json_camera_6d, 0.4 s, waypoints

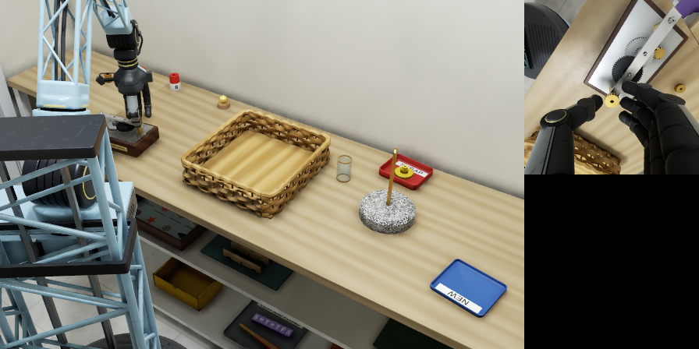R -394 -185 1867, 3 80 60, -9 -60 80, 30, tips 0 -28 176, 30 25 178, 0 25 178, -30 25 178. Base. Camera 1887, -2 -80 -60
{"arm": {"position": [-0.394, -0.185, 1.867], "rotation": [-0.996, 0.073, -0.053, -0.087, -0.600, 0.795], "gripper": 0.030, "thumb": [0.000, -0.028, 0.176], "index": [0.030, 0.025, 0.178], "middle": [0.000, 0.025, 0.178], "ring": [-0.030, 0.025, 0.178]}, "base": [0.000, 0.000, 0.000]}

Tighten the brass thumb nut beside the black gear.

{"arm": {"position": [-0.395, -0.185, 1.867], "rotation": [-0.627, 0.481, -0.612, -0.778, -0.361, 0.514], "gripper": 0.030, "thumb": [0.000, -0.028, 0.176], "index": [0.030, 0.025, 0.178], "middle": [0.000, 0.026, 0.179], "ring": [-0.030, 0.026, 0.178]}, "base": [0.000, 0.000, 0.001]}
